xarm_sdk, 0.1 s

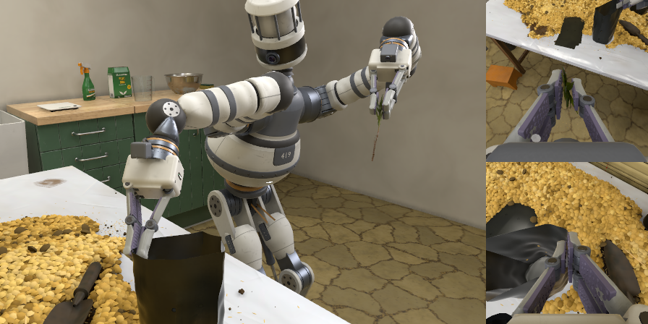R 431 -676 162, 46 -53 -71, -75 -66 0, 1. L 485 -142 319, 29 -71 -64, -93 -38 0, 13. Camera 953 -924 451, -73 63 -27, 66 75 -1
right.set_servo_cartesian([431.3, -676.4, 162.0, 179.7, -45.0, -48.6])
right.set_gripper_position(5)
left.set_servo_cartesian([485.4, -142.4, 319.5, -179.9, -49.8, -67.7])
left.set_gripper_position(93)

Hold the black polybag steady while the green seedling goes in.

right.set_gripper_position(0)
left.set_gripper_position(86)
